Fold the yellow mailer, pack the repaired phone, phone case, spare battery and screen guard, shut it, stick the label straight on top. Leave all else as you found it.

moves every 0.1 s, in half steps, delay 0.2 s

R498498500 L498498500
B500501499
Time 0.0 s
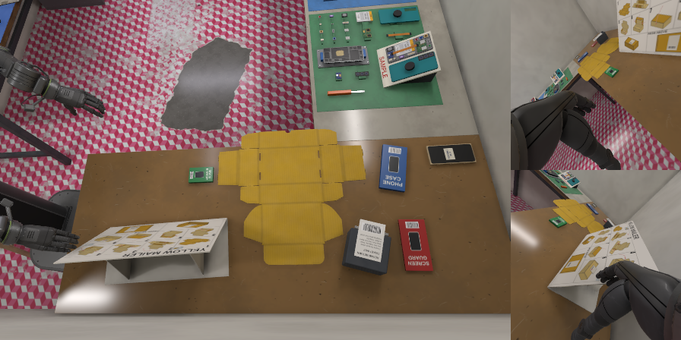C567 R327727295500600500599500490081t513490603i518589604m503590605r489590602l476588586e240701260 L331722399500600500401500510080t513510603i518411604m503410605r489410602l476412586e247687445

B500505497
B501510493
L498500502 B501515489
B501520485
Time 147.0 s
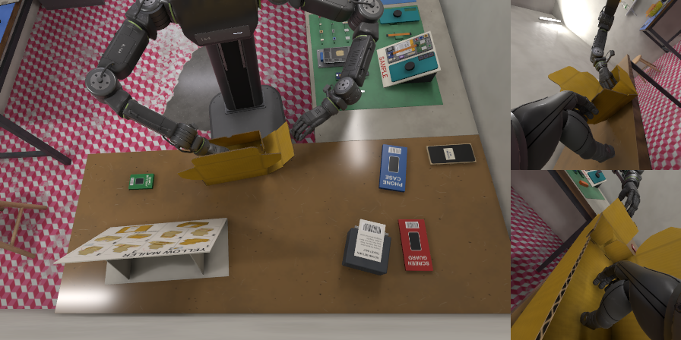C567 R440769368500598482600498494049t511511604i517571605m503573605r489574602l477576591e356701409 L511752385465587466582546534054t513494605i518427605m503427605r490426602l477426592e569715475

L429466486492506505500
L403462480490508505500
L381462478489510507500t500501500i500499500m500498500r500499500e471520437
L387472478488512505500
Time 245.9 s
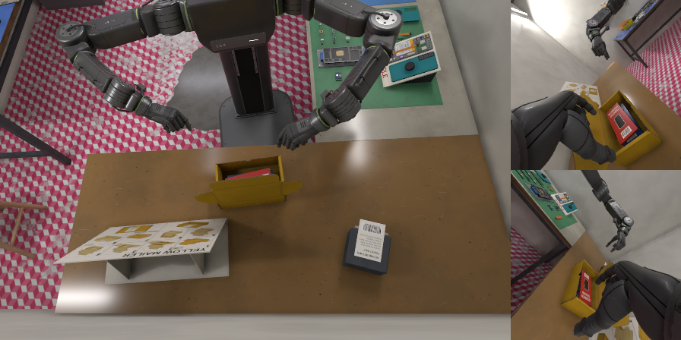C567 R414721376523593472596474493044t512499605i513575605m505536563r491533556l482533550e334687444 L501716357477596483596525513038t512496605i513427605m505463563r491466556l482467550e570688429

R557466376466446481500t500501500i500499500e586522365 L499490440448536518500t500495500m500500499
R557470374468448481500t500502500i500498500e600542368 L503504420454530516500t501490499i501507500m500500498r500500498l501500498
R551484370473456484500t500508500i500493500m500500499r500501499l501500499e618556370 L504532408469520511500t500500499i500501500m500500501r500500501l501500500
R541502369481468486500t500499500i500501500m500501500r500501500l501500500e631552381 L506556410t500502500i500499500m500500501r500500501
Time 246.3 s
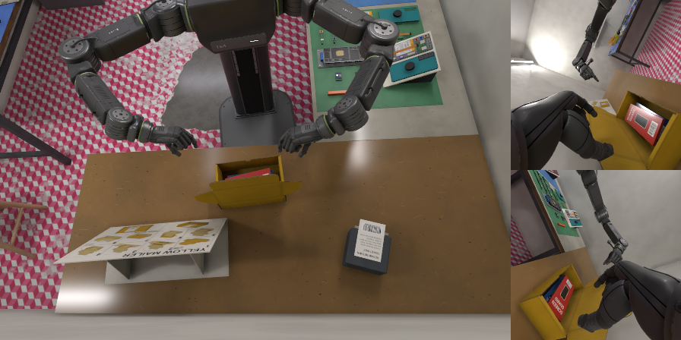C567 R424715355541584466590467527033t512507605i513569605m505536562r491533555l482533550e345685423 L501713348461584461592534482032t513491605i513430605m506463562r491466555l482467550e568695426

R528530382489482491500t500499500r500500501 L499572438492504501500
R519556401t500498500m500500501r500500501 L495574469
R514572437 L495552494t500501500
R513574471 L498526502
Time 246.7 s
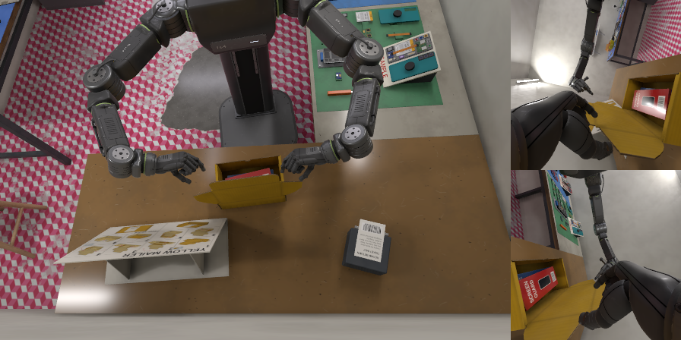C567 R432716331556576467579464550032t512508605i513569606m505537562r491534555l482533550e370694400 L501722332453575454588536469031t512491604i513431605m505463562r491466555l482467550e555702416

R507554493
hold
R500510502
hold
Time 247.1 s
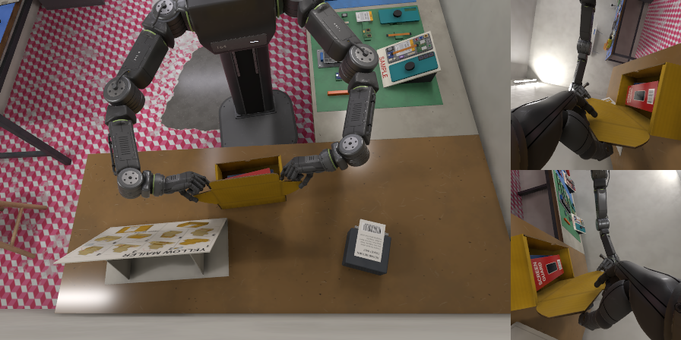C567 R434726325556576467578464551032t512509605i513570605m505536563r492534556l482533550e376699398 L501727332454575453588535469032t512491604i513430605m505463562r491466556l482467550e554704416

hold
hold
hold
hold
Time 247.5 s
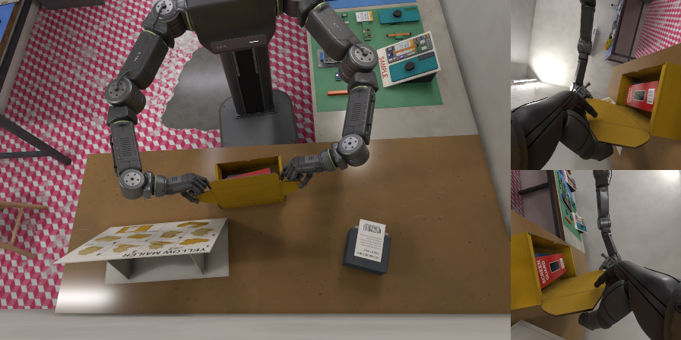C567 R434727325556576466579464550032t512509605i513570605m505536563r492534556l482533550e376699397 L501727332454575453588535469032t512492604i513430605m505463562r491466556l482467550e554704415

R501496506 L498498504
hold
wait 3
R501502508498526498500t500503500i500497500 L498498504512496499500t500499500
R503502514498554496500t501511499i501489499m500500498r500500498l500500499e411530555 L498496504520490496500
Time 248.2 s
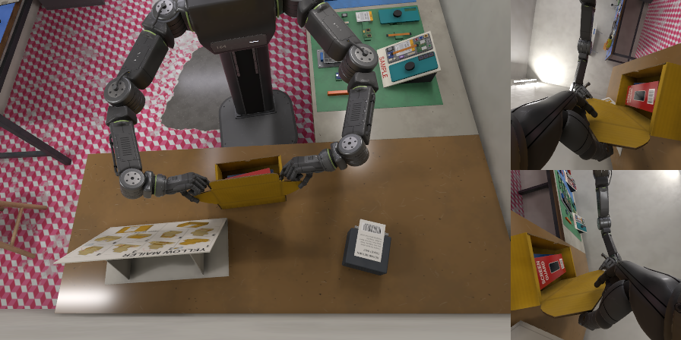C567 R434727325556576466579464550032t512509605i513570605m505536563r492534556l482533550e376699398 L500727332454575453588535469032t512492604i513430605m505463562r491466556l482467550e554704415

R502500522502574496500t500503500i500498500m501500500r500500499l499500500 L495496508520474498500t500493500i500506500r500500499
R502494528506580499500t501510499i501492499m500500498r500500499l500500499 L495496512510458501500t501486499i501513499m500500497r500500497l500500498e548490530
R507492531510580501500t502515497i501486497m500500497r500500497l500500498 L494500518502442500500t502477496i502522496
R513494531514576501500t502521495i501480495 L494502524498432500500t502477495i502520495l500500498
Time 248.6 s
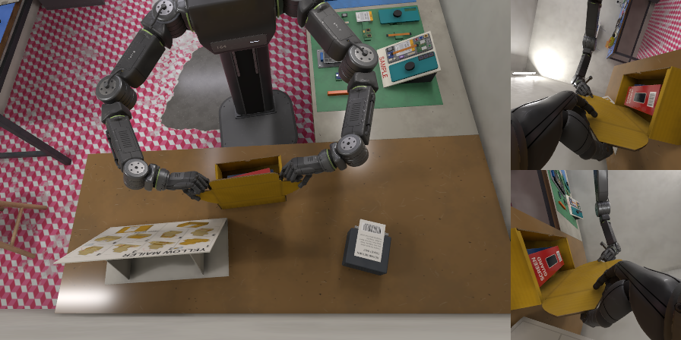C567 R434728326547576455588464531024t512514604i513564605m505536562r492534555l482533550e365702404 L500727332457580458590536477030t512491604i513432605m505463562r491466555l482467550e554702415

R514494527512560497500t503525492i502477492m500500497l501500498 L490502525498428498500t500505501i498492501m500500502r500500502l500500501
R510496523508544497500t502517495i501487496m500500497r500500498l501501498 L486502525500430496500t501509502m500500502r500500502
R505498516506530497500t503508498i501493498r500500498 L486502521502440498500t501511503
R503498516506524499500t504512497i501489497m500500497r500500498l500500498 L488502521502456500500t502505501i499497500m500500501r500500501l500500501
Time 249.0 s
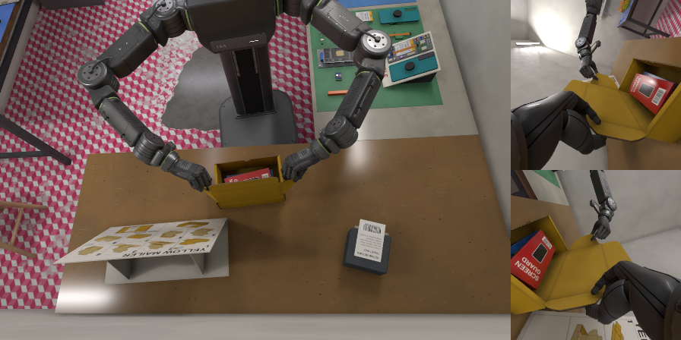C567 R435728330522580444592465486000t511530601i515549602m505536558r492534552l482533547e355689411 L500728335479581445593534515012t511478603i514443604m505463561r492466554l482467549e567695426

R505500516506522499500t504513496i501488496r500500498l500500498e514444497 L492502521504468502500t503500500i500503500
R510500521508522501500t504514495i501486494m500500498r500501498e502490500 L490502521504472500500t503496500i500505500
R516500523508522503500t505517493i502483492m500501498r500501498l500501498 L490504519506468499500t502497500i500508500
R524500526503510510500t507520491i504482490 L486504517506464497500i500505500
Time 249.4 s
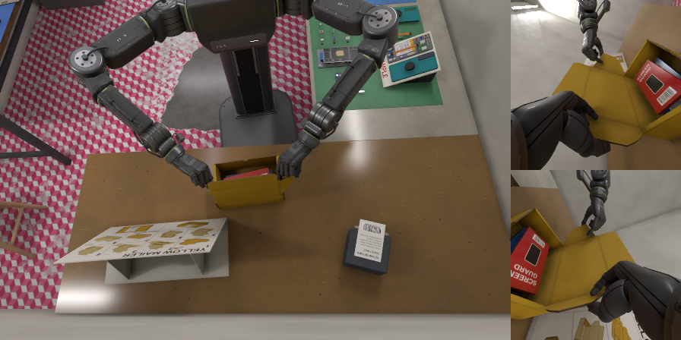C567 R435728332516581444590464474000t511531602i514548603m505537555r492534550l482534545e356679412 L498729337493582443587534537024t510487605i512436605m505463562r492466555l482467550e566680426

R530498527498494518500t507520490r500501499 L484504519504468496500i500506500
R530498523496476524500t507523489i501483491l500501499 L478506522490494499500i500506500
R527498516496466528500t508523489e536444483 L473508528476526504500i500506500
R519498512496460528500t508523489r500501499e529464484 L474508526470554503500i501506500
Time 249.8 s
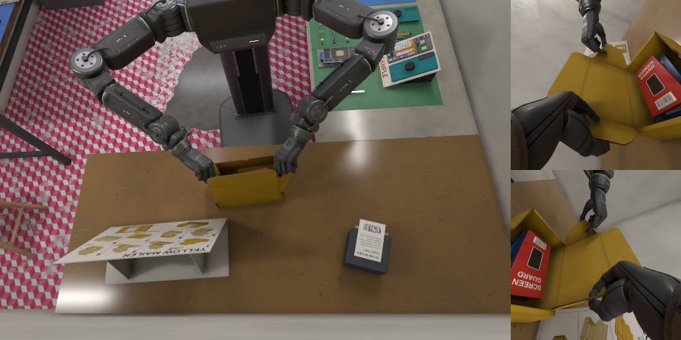C567 R439729336508583445590470469000t510534601i515543601m505537553r492535548l482535543e357680411 L496730341505584446578530554019t510486605i513443606m505463562r492466555l482467550e568688426

R517496508496460526500t507524488i503481489e519494486 L476508520472570500500i501507500
R513496507497470516500 L481504510478576494500i500507500e448370473
R508498505497482508500 L490498503485572491500i500507500e425360463
L500496502491552489500t502496499i501505499
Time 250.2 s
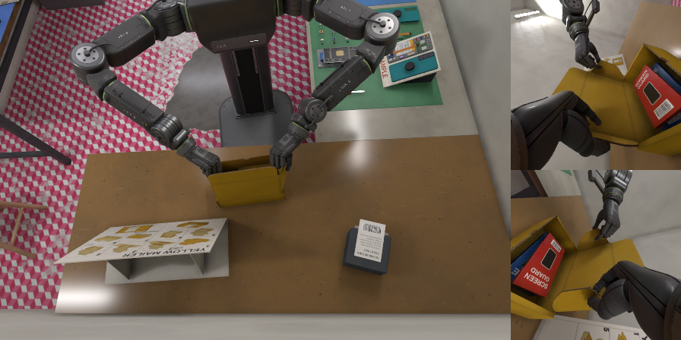C567 R442729338507583445598483487000t513534602i515543602m505537553r492536547l482535543e360675409 L491731344490576435588537530017t510486605i513450606m505463562r492466555l482467550e569687428

L504496502t502483497i502512495m500500499r500500499l501500499
Lt503471492i505521488m500500497r500500497l501500498
Lt504465487i506524483
Lt503470489i503515489l500500498
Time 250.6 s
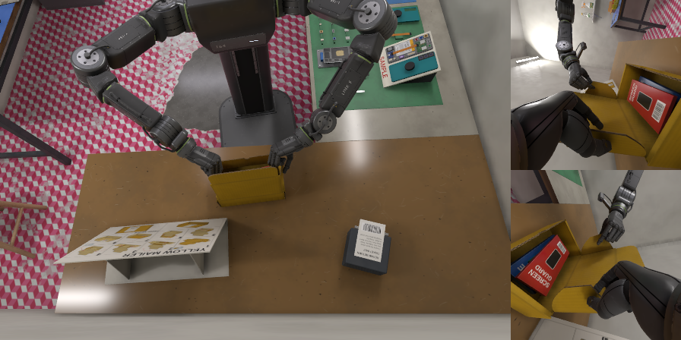C567 R442728338508583444599486495000t513534602i515544602m505537553r492536547l482535542e361676408 L489731344472572436594533497011t512485605i514459604m505463562r492466555l482467550e560670423

Lt504469488i503514491m500500497r500500498l500500498
Lr500500498
Lr500500498l501499498
Lm500500498r500500498
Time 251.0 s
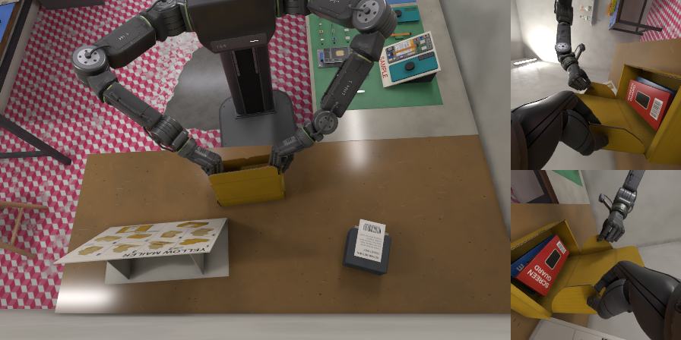C567 R443728338508583444599487495000t514534602i515544602m505537553r492536547l482535542e361676408 L490731344473572436595532496001t512479604i516469599m505462560r492466552l482467547e559669423

R499502506498500500500 Lm500500498r500500498l500500498
R498510518488500499500 Li503514489m500500498r500500498l500500498
R497520532478498496500e477514516 L495500506496500502500m500500498r500499498
R498528544470498495500e464548521 L492510517478498502500
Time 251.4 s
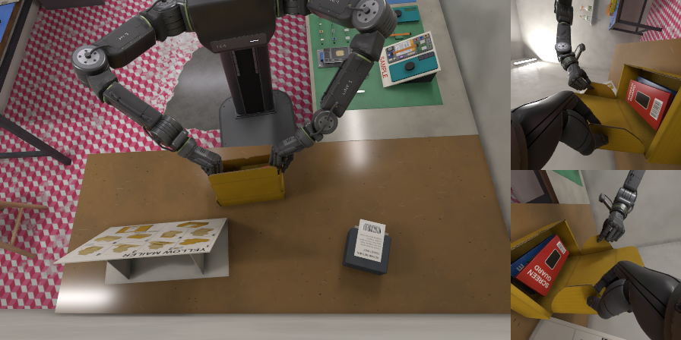C567 R443728338508582444599487495000t513534602i515544603m505537553r492536547l482535542e361676408 L490731344473572437595532496001t512478604i516468600m505461557r492466549l482466545e559669423

R498534548468496493500e454586526 L489520531458496500500m500500498l500499499
R498538544468492495500 L491528537442496499500
R495538538468488497500 L499530538436496498500
R491536529474484502500 L507532535438498497500t505472488i504517488m500501498r500499499
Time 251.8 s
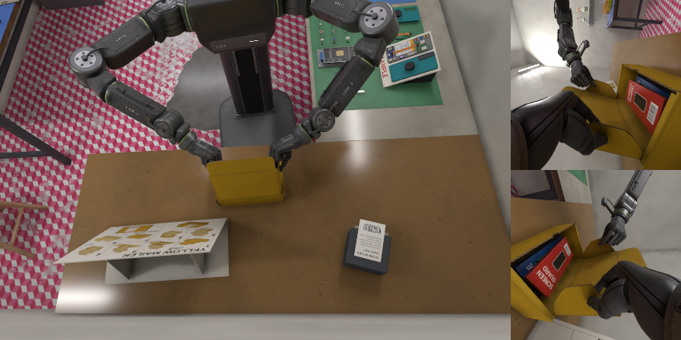C567 R442732344511572431599484498000t513534602i515544603m505537553r492536547l482535542e355682412 L488734347473563427595532492001t512478604i516467601m505461555r492466548l482466543e565677425

R488532523479482506500 L513534531444502493500
R486530517483478509500 L514530525453510490500
R487528513487478511500t503517492i503484492 L514528521463518489500
R489522507491484507500t502506498i501494498 L513524517471522487500
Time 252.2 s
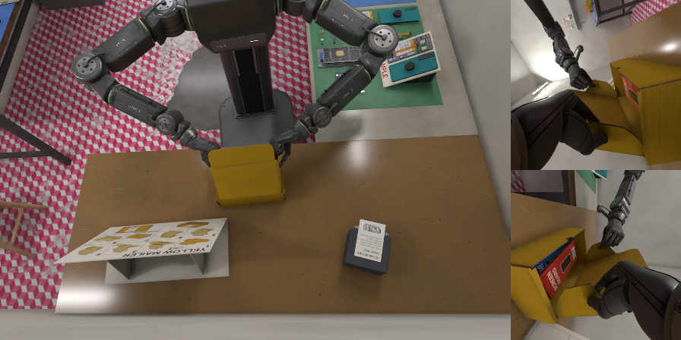C567 R441736349517560422598486511000t513535602i515544603m505537553r492536547l482535542e349692417 L489739352474534410595523481000t513477603i516467601m505462553r492465547l482465543e574711438

R494516503t501499500i500501500 L515520513477522486500t504470488i505522485r499499500
Rt502498500 L513514509485516489500
R495502506t502500500i500499499 Lt504473489i506526481
R469474531504504500500t501500500i500499499
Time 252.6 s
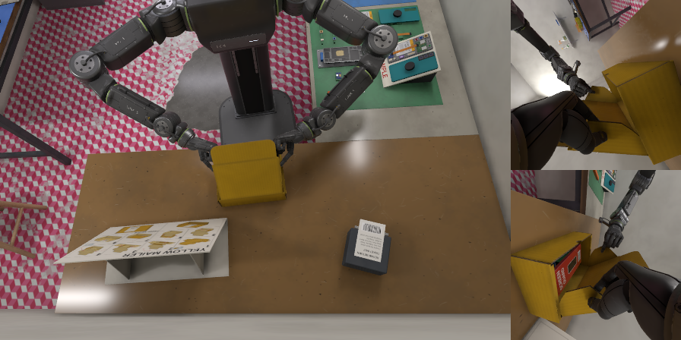C567 R439739350521558421598489519000t512534602i514546603m505537553r492536547l482535542e349690417 L490742354466523409594513468000t513474603i515463603m505462553r491464547l482465543e575711439

R445446557508512497500t500496501i500502500
R443432553523530490500t500487501i500509500m500498503r500499501l500499501 Lt504475490
R459432533538548483500t500481502i500510499m500499506r500498505l501498504 L504504502500500500500
R479440506550562480500t500480501i500507498m500500507r500499504l500499503 Lt504480491
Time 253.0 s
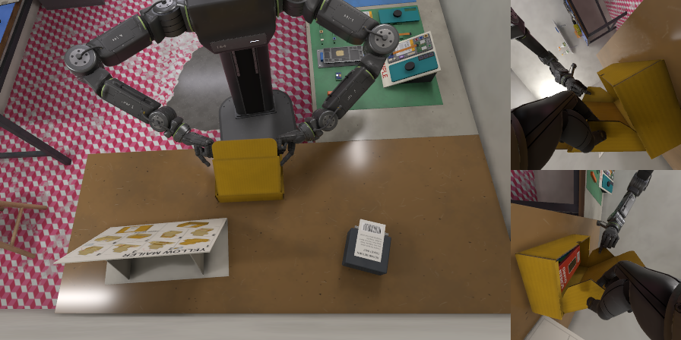C567 R435735355519560422598489515006t513531602i513563606m505537553r492536547l482535542e346688421 L491742355464521409593511465000t512472603i515462604m505462553r491464547l482465543e575709438

R493446491554566479500t500486501m500500505r499501504l500499505e516470483
R501446486556568477500i498493500m500500504r500500504e525466470
R503446486554570477500i497487501m500500502r500499504l501499503e529462466
R501446484554572475500i495483502l501500502e535458465 Lt502481492
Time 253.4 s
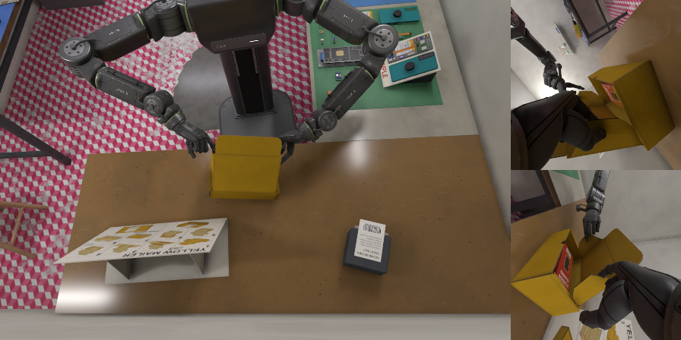C567 R431727356502578438596480479038t513510604i517586603m505536560r492535552l482533547e344684425 L490742355463521409593511465000t514470603i515460604m505462553r491464547l482465543e575709438

R500446482554572475500t500499500i494480502 Lt503476488i507529480
R502442478552572474500i492477502l500500501 L512506503
R506436474552572474500i490474502
R523424464548570476500i488473501
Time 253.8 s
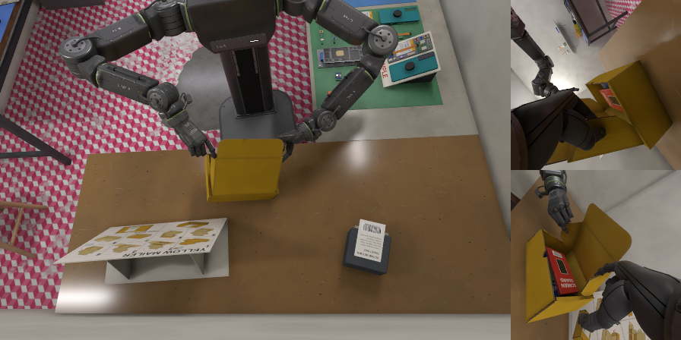C567 R432721355493594467578484439040t513508604i523585603m505536562r492534555l482533550e350677419 L489741354464521409593511465000t514467602i514457605m505462553r491464547l482465543e575710438

R544412452542564478500i488473499 Lt501483491i508535479
R583412447527546484500i487477498
R622426454i493490498e626450439 Li507532481
R657462471i500508501e640460440 Lt501479489
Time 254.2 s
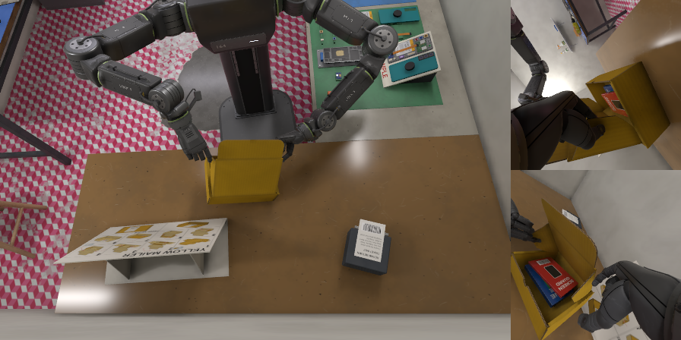C567 R439708349498600498548500412027t513508604i512558604m505536562r492534555l482533550e364668409 L491742354465522409594511466000t515466601i514458605m505462553r491464547l482465543e575709438

R672492487i500513501e645474446
R671528499e643496452
R656552506e634512459 Lt500478489i506527483
R606548505t501503500i500502500
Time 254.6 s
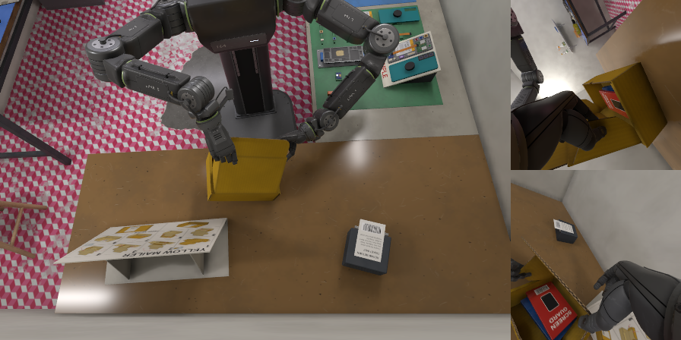C567 R462704345499600501544501410033t511506604i512567605m505536562r492534555l482533550e382663402 L492742354465521409593511466000t517468602i514459605m505462553r491464547l482465543e575709439

R556530503
Rt500503501
Rt500503501
hold
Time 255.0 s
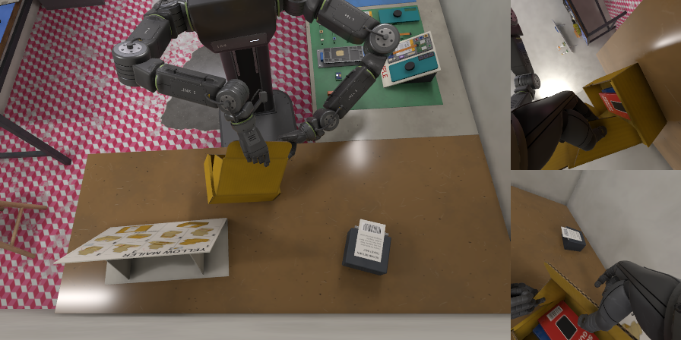C567 R480710346499600500544500410034t513507604i512570605m505536562r492534555l482533550e399664397 L492742354464521409593511466000t517468602i514459605m505462553r491464547l482465543e575709439

Rt500504500
hold
R492502499500500498500t500504500 L494502501
R486502499500500496500 L492500501
R476502496501500490500 L486500501
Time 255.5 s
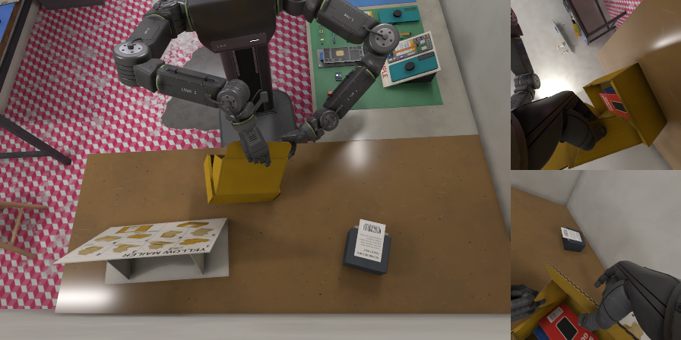C567 R480710346500600500544500410033t513508604i512570605m505536562r492534555l482533550e400664397 L492742354464521409593511466000t517468602i514459605m505462553r491464547l482465543e575709439

R464502495503500486500 L482498500
R454504494504500482500 L476496500t500477488i506526484
R447506491504500480500 L474496500
R443510491504500478500 L470496499
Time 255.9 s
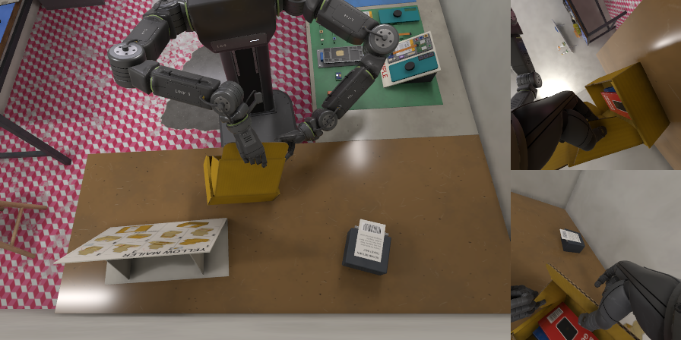C567 R477711346505600500543498410032t513508604i512570605m505536562r492534555l482533550e396665397 L490742354464521409593511466000t516468602i514459605m505462553r491464547l482465543e575709438

R443512491504500476500 L470496499
R442514493504500474500 L470498499
R442514493504500474500e430532518 L470498499
R444516493504500476500 L470500499
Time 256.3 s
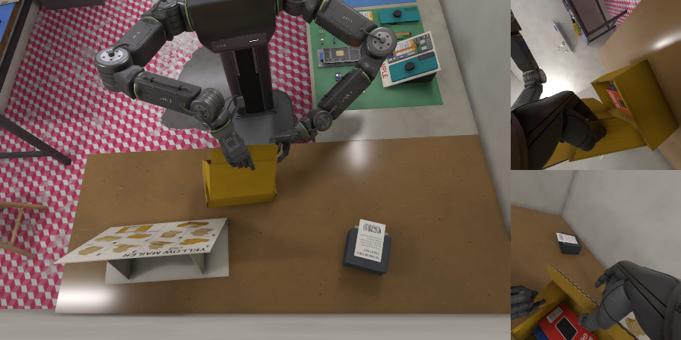C567 R469712344517598502543495410032t513508604i512570605m505536562r492534555l482533550e385669398 L486740354465521409593510466000t516468602i514459605m505462553r491464547l482465543e573710436

R448516494504500478500 L474500500
R454516494504500480500t500502501 L476502500
R460514495502500482500 L480502500
R466514497501500486500 L482502500
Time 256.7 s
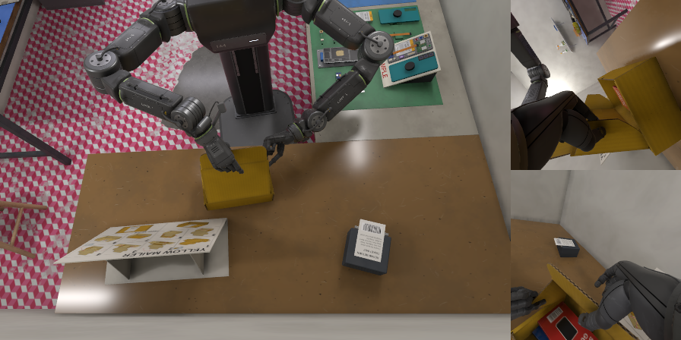C567 R461714343530595504542491410032t513508604i512570605m505536562r492534555l482533550e374674401 L482740353465522409594510466000t515468602i514459605m505462553r491464547l482465543e571712434

R474512498501500488500 L486504501i506526485
R480510498503500490500t500503500 L488504501
R484508499503500492500 L490504501
R488506499 Lt504476488
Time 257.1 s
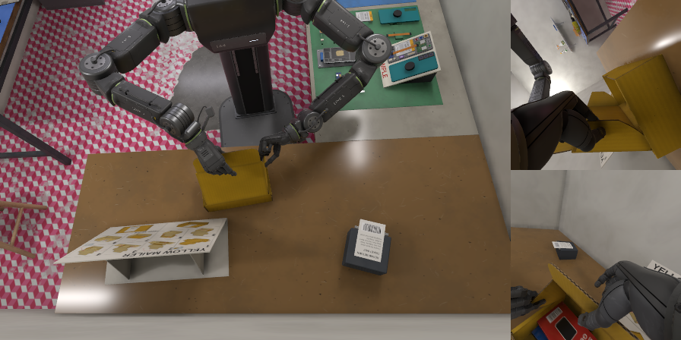C567 R456716342538592505541488409033t512508605i512570605m505536562r492534555l482533550e367679403 L479740352465521409594510466000t514468602i514458605m505462553r491464547l482465543e570713433

hold
R492490505500498498500
R491464515t498501499
R490438525
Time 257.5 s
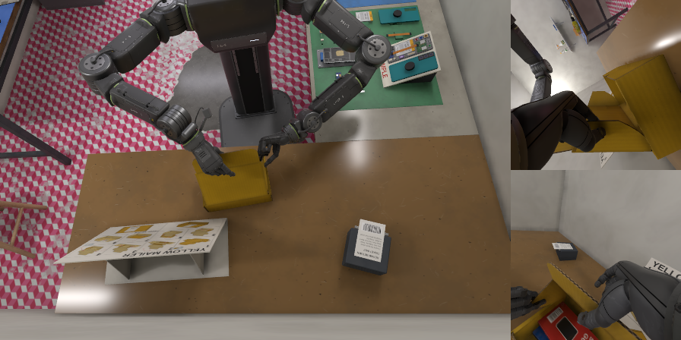C567 R455717342540591506540488409032t514509605i512570605m505536562r492534555l482533550e366680404 L479740352465521409594510466000t514468602i514459605m505462553r491464547l482465543e569714432

R491422531e488464517 Lt504476487i505525486
R493430532
R494454522
R497478512t500501500 Lt504475486
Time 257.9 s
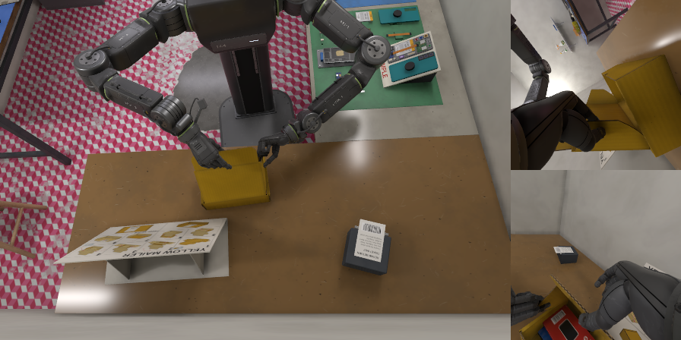C567 R454706346541591506541487410032t512509604i512570605m505536562r492534555l482533550e363676407 L478740352465521409594510466000t514468601i514458605m505462553r491464547l482465543e569714432

Rt500499500
hold
R500498502 Lt505475486
R500496504
R499490512
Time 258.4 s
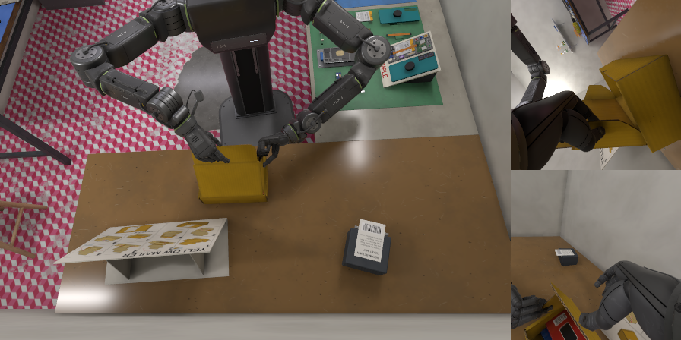C567 R453704347541591506541488410032t512509604i512570605m505536562r492534555l482533550e363675407 L478740352464521409593511465000t514467601i514458605m505462553r491464547l482465543e569714432

R500484524 L500500502502500500500
R499478532 L498492496510500499500
R501478534 L499484490522500500500
R500482524 L499476486528500500500
